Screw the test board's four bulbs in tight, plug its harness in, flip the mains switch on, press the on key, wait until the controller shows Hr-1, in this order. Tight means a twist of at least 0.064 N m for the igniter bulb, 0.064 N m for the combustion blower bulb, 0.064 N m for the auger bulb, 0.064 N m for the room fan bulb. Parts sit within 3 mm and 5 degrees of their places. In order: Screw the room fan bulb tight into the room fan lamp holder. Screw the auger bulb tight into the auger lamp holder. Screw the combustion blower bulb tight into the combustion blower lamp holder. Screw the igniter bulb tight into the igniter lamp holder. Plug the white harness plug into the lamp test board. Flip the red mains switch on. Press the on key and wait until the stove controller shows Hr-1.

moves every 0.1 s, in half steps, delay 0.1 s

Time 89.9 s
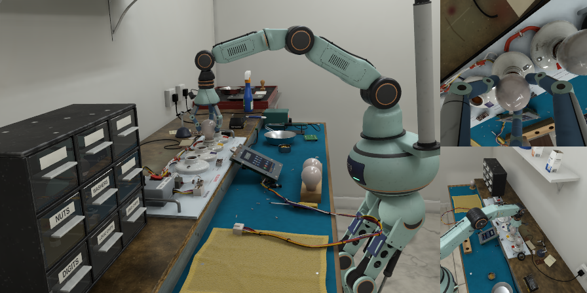C515 R485590645500600500597500525055t500464646i530517646m471522646e570512648

Rt500509498i487496497m511488496
Rt500503499i496498499m505498499
Rt500499500i502498500m501503500
Rt500496500i503500500m499504500
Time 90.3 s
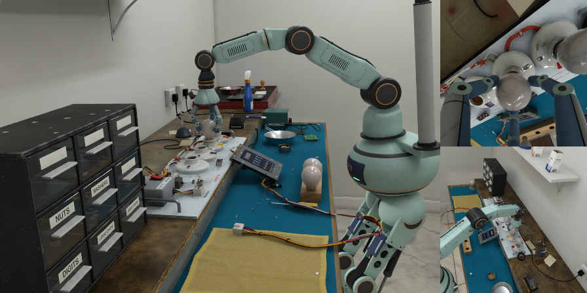C515 R485590645500600500597500525057t500464646i531519647m469520647e570512648

Rt500495500i504501500m497504500
Rt500483500i515508499m485509499
Rt500484500i519510499m484507500
Rt500488500i513507500m488504500
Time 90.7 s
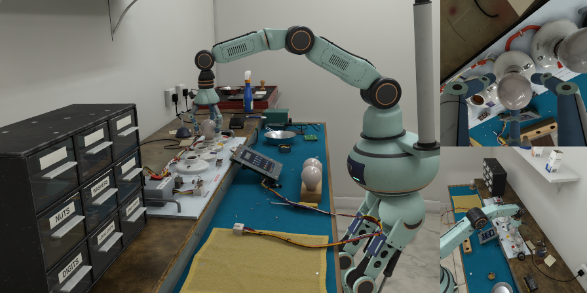C515 R484590644500600500597500524077t500453646i540523647m462526647e570512648

Ri505503500m494501500
Ri499500500
R500498500m499500500
R500488500
R500474500
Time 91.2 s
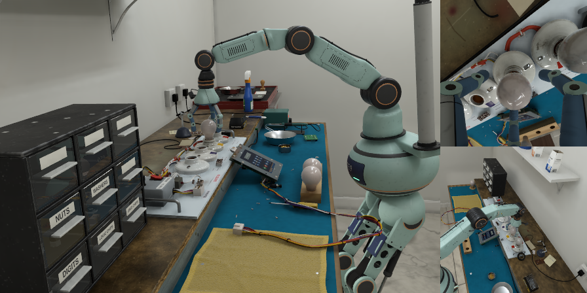C515 R484589644500600500597500524094t500445646i548528646m453528647e571512648

R502450501
R504430499500494500500
R525432493500470500500
R548446486500444500500
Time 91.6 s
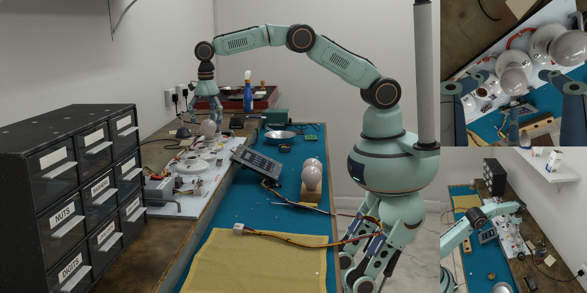C515 R485578644500600500596500529094t500445646i548528646m453528647e574508648

R565472480500428500500
R572494478501420498500
R572506477501416498500
R572506477500414500500
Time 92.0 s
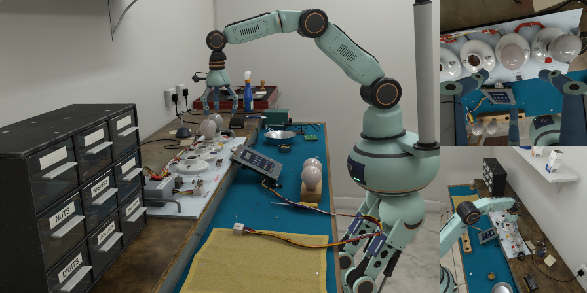C515 R499573640500600500567500574094t500445646i548528646m453528647e587493646

R574506479500416500500
R574506479501416498500
R572506478499416497500
R570506478499416497500
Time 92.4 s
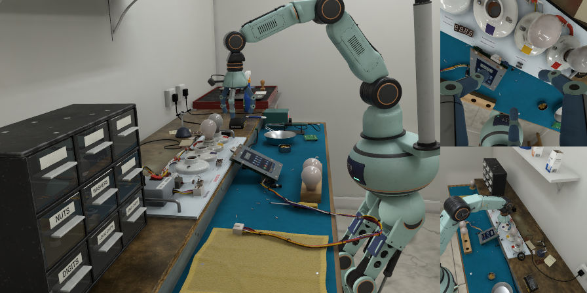C515 R513574635499600501517500598094t500445646i548528646m453528647e596486645

R572506478501416498500
R574508479501416498500
R572510478499416497500
R572512478498416499500
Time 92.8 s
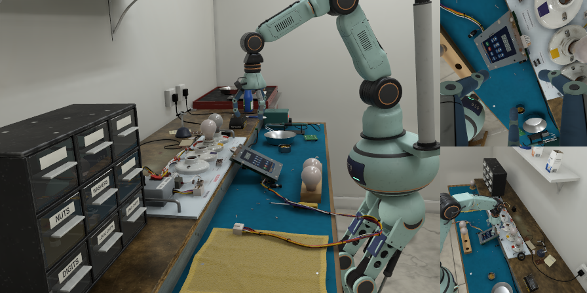C515 R529576630500600501456499590094t500445646i548528646m453528647e608479645

R572512478500418500500
R572514478501416498500
R572516478501416498500
R572518478499416497500
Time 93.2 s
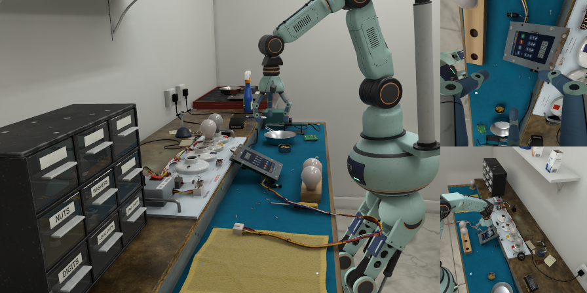C515 R546579625499600500408499539094t500445646i548528646m453528647e622474646

R572518478499416497500
R572520478501416498500
R572524478501418498500
R572526478499416497500
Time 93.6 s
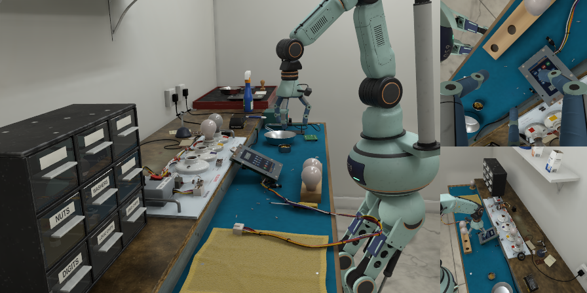C515 R562583620499600501403500477094t500445646i548528646m453528647e630471648

R570526478498416499500
R572526478498416499500
R567524481501424498500
R555520484501436498500
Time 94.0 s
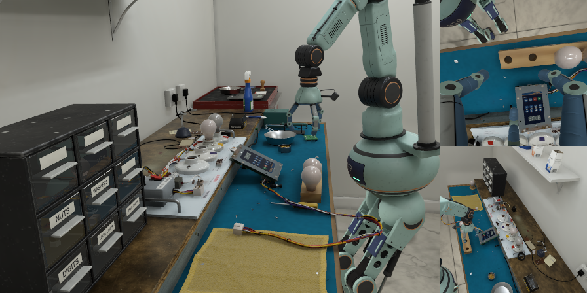C515 R578589615499600500434500425094t500445646i548528646m453528647e636470650

R537516489501454498500
R523510493498472499500
R512504495498486499500
hold
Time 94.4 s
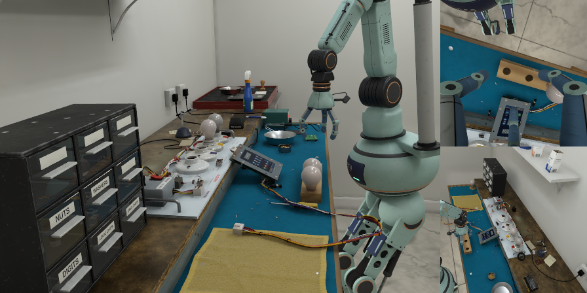C515 R585592613500600500459500409094t500445646i548528646m453528647e637470650

hold
hold
B501502500
B504507500
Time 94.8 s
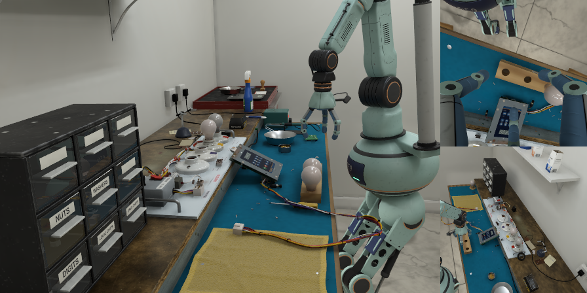C515 R585592613500600500461500408094t500445646i548528646m453528647e637470651

B508513500
B512520499
B515527499
B518531499
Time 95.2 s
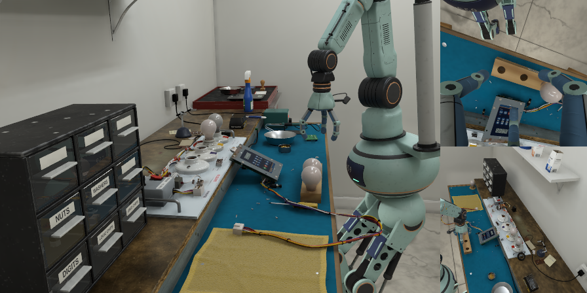C515 R582592606500600500461500408094t500445646i548528646m453528647e634470642

B519533499
B520533499
B519532499
B518530500
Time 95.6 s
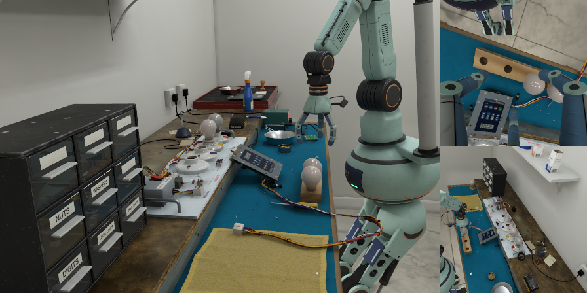C515 R577592593500600500460500408094t500445646i548528646m453528647e629470630

B515526500
B512520499
B508514499
B504507500
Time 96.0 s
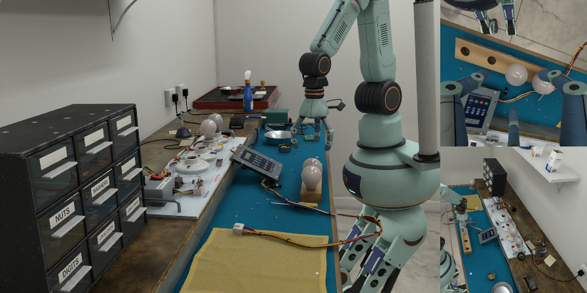C515 R571592579500600500460500408094t500445646i548528646m453528647e623470617

hold
hold
hold
hold
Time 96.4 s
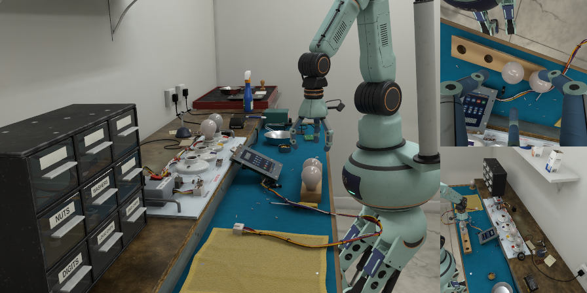C515 R570592579500600500460500408094t500445646i548528646m453528647e623470616

hold
hold
hold
R500506500t500505500i495497500m504497500
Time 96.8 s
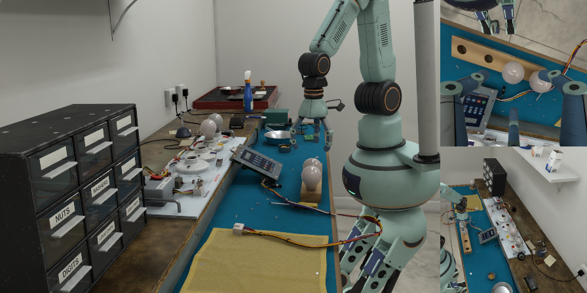C515 R570592579500600500460500408094t500445646i548528646m453528647e623470616

R500516500
R500532500
R498544499t500505500i496497500m504497500
R498550499t500505500i496497500m504498500
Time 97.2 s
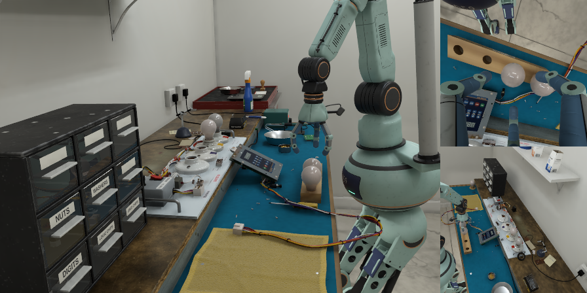C515 R570598579500600500460500408084t500451646i543525646m457525647e618471613

R498550499i496497500m504498500
R500546500t500505500i496498500m504498500
R502540501t500505500i496498500m504497500
R500530500t500505500i496498500m504497500
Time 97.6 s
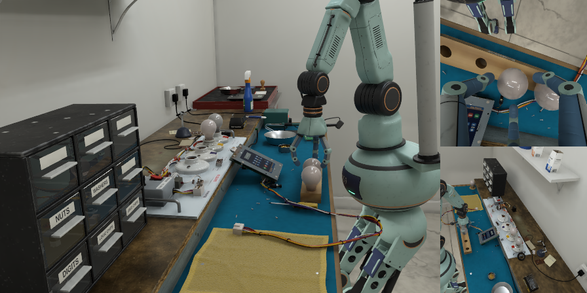C515 R570607579500600500460500408074t500456646i539522646m461523647e611473609

R500520500t500505500i496498500m504497500
R500510500t500505500i496498500m505498500
Rt500505500i496498500m505498500
Rt500505500i496498500m505498500
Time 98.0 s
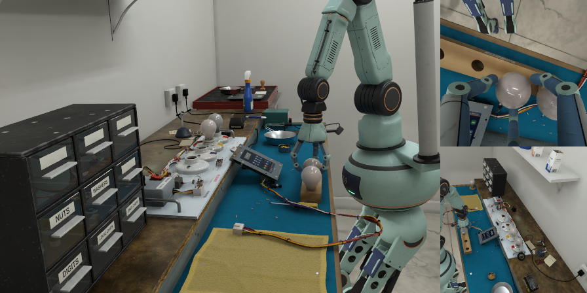C515 R570611579500600500460500408063t500462646i535520646m465520647e607474606

Rt500505500i496498500m505497500
Rt500500501i500499500m501499500
Rt500505499i494496499m507496498
Rt500510497i487492496m513492496
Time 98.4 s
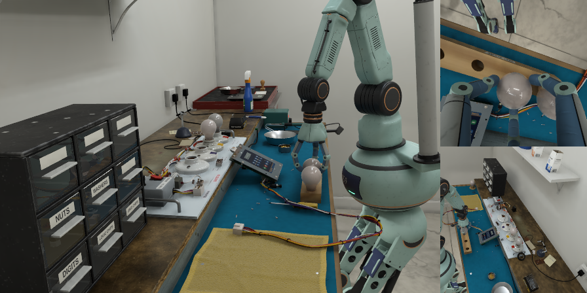C515 R570611579500600500460500408058t500464647i533519647m468519647e607474606

Rt500515495i482490494m517490494
hold
Rt500513496
R500498500
R500488500
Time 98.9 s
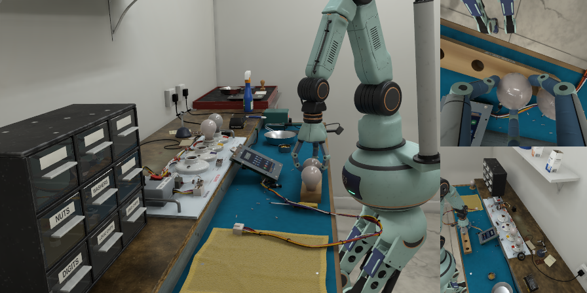C515 R570611579500600500460500408056t500465646i532518646m469518647e607474606

R500474500
R502450501
R500428500
R492416504500494500500
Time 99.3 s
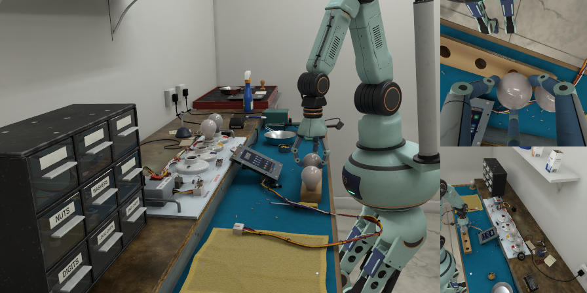C515 R570605579500600500460500408056t500465646i532518646m469518647e613472610

R481414509500488500500
R460418515501478498500
R438428523501466498500
R419444531502454501500
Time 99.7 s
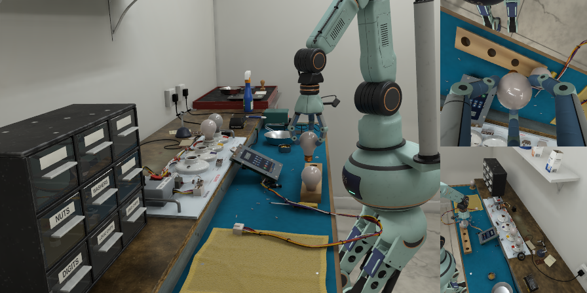C515 R564585581500600499472499404056t500465646i532518646m469518647e624470617

R405458537502446501500
R398468539502440501500
R395472541500440500500
R395478541500440500500
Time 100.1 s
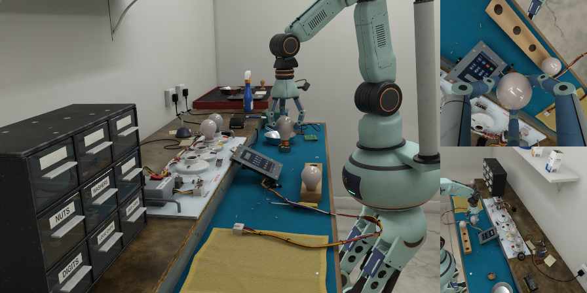C515 R544576589500600500513500401056t500465646i532518646m469518647e615472614

R395484541502438501500
R395490541501438503500
R393492542501438503500
R393496542499438502500
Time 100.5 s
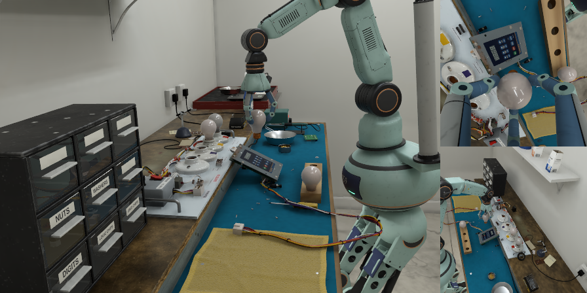C515 R524572597501600500550499414056t500465646i532518646m469518647e603475612

R391500541499436502500
R393502540501438503500
R396502539501440503500
R407500536500446500500
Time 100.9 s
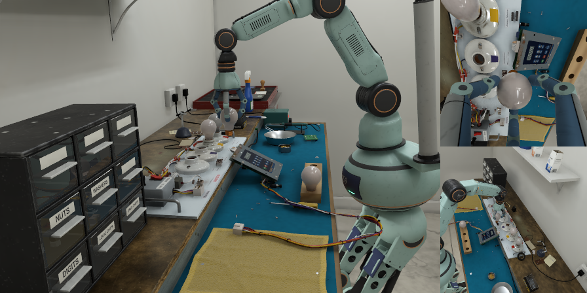C515 R501572607500600500584499445056t500465646i532518646m469518647e584484613

R424502529500456500500
R448502519501470503500
R469500511501480503500
R486500504
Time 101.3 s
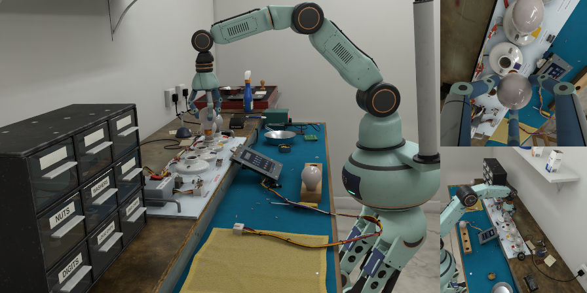C515 R484572614501600500597499477056t500465646i532518646m469518647e569496615

R496500501
hold
hold
hold
R493504502
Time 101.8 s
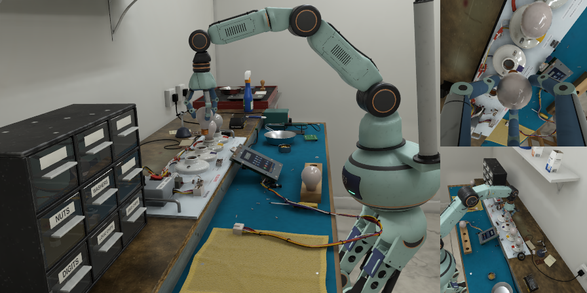C515 R483572614500600500598500479056t500465646i532518646m469518647e569496615

R486510504499500497500
R479522506499500496500
R475532507500500494500
R482540505499500496500
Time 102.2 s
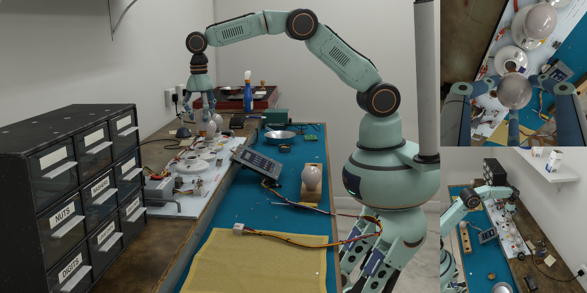C515 R480575615502600500598498479056t500465646i532518646m469518647e563502616

R493542502
R500536500
R502528501
R500524500
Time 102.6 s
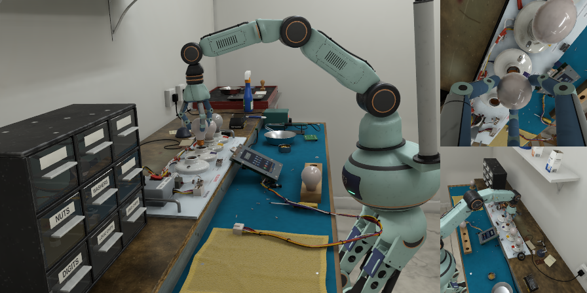C515 R478583615504600499598496479056t500465646i532518646m469518647e561505616

R500522500
R500520500
R500516500
R500508500
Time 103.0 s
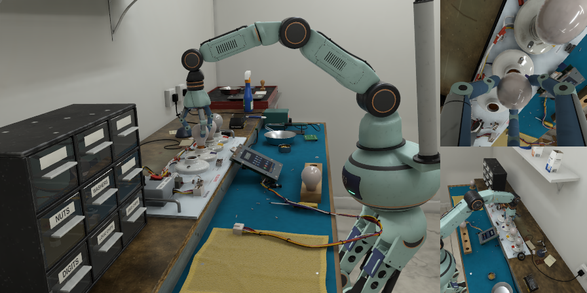C515 R478588615504600499598496479055t500466646i532519646m469518646e561505616

hold
hold
R498506499501528498500
R498506499503560499500
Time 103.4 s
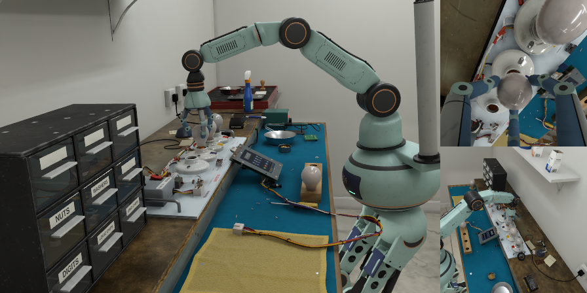C515 R478588615504600499597496477055t500466646i532518646m469518646e561505616

R500506500504582501500
R500506500504594501500
R500506500504600499500
R500506500504602499500
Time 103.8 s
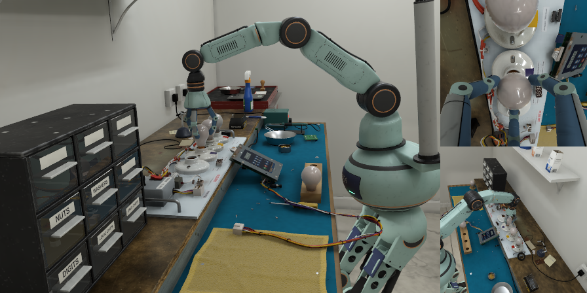C515 R478588616503600499558497419055t500465646i532518646m470518646e561505616

R501506498504600501500
R501506498504602501500
R498506499504602499500
R498506499504602499500
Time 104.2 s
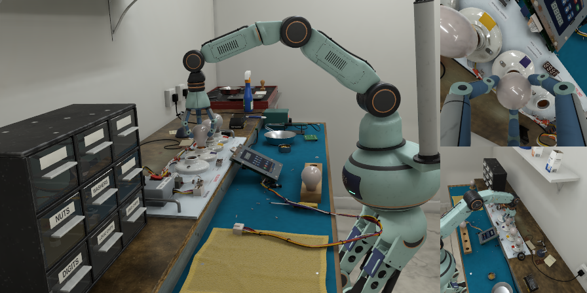C515 R478588616502600499487500401055t500465646i532517646m470518646e561505616

R501506498504600499500m514491496
R501504498503602499500
R500504500503602499500
R500504500504602499500
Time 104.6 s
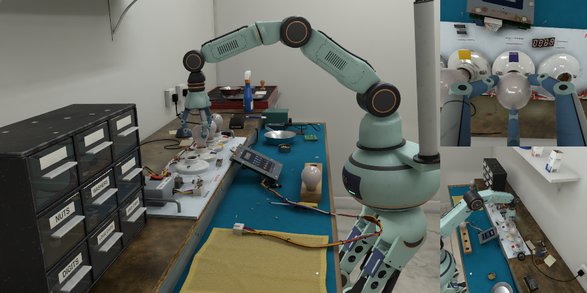C515 R478588616502600499424501435055t500464647i532517646m470517646e561504616

R501504498504602499500
R499504497502600501500
R499504497502602501500
R501504498503602499500i485493496
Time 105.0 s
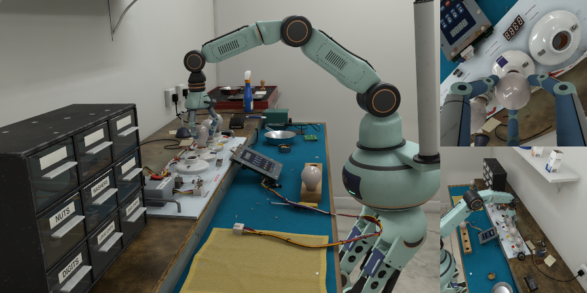C515 R478588616501600499400501505055t500464647i531517645m469517646e562504616

R501504498503600499500
R498504499503600499500
R498504499500600500500
R499504497500602500500
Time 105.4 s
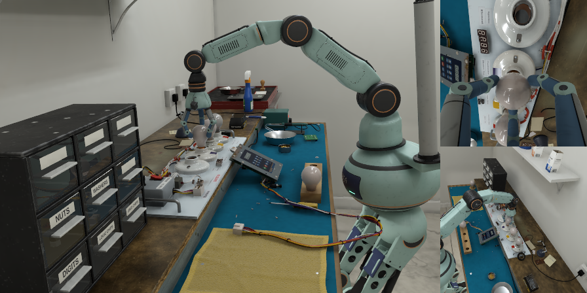C515 R478588616501600500430501571056t500464647i531517645m469517646e562504616

R501504498502602501500
R501504498502600501500
R498504499500600500500t500515495i486491496
R498504499500602500500
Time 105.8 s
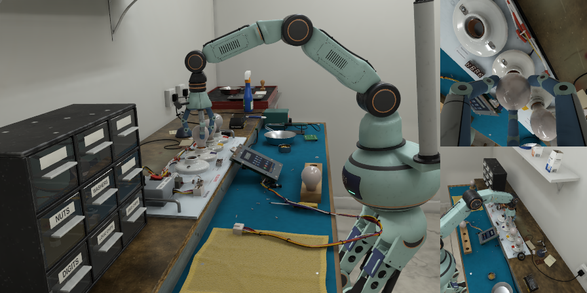C515 R478588615500600500497500600055t500465646i531518646m469517646e562503616

R500504500500602500500
R500504500500602500500
R500504500499602502500
R500504500499602502500
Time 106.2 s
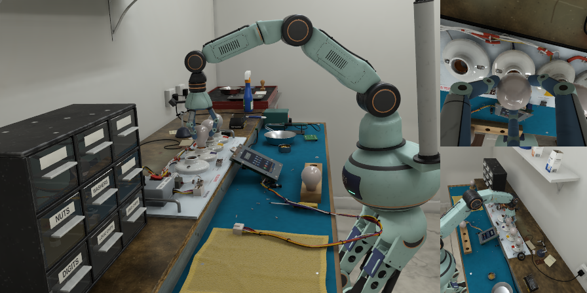C515 R478589615500600500558500582055t500465646i531518646m469518646e562503616

R500504500499602502500
R500504500500594500500
R500502500500560500500
hold
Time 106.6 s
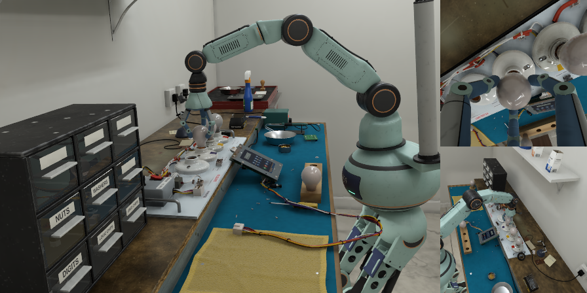C515 R478589615500600500597500523055t500465646i531518646m469518646e563503616

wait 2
Rt500507498i492495498m508495498
R500502500500498500500t500501500i499500500m501500500
Rt500498500i502501500m498501500
R500504500499492502500t500496500i503502500m497502500
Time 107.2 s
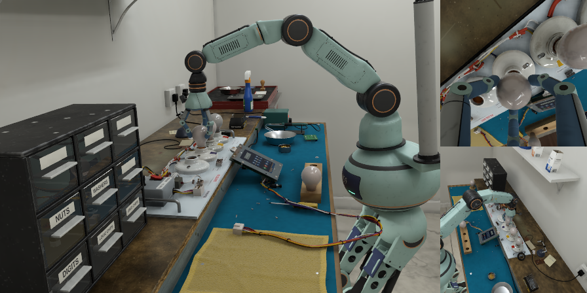C515 R478589615500600500598499522058t500464646i532518646m468518646e562503616

R500502500499468502500i503502500m497502500
R500500500500442500500i502501500
R500500500500422500500t500498500m498501500
R500500500500408500500
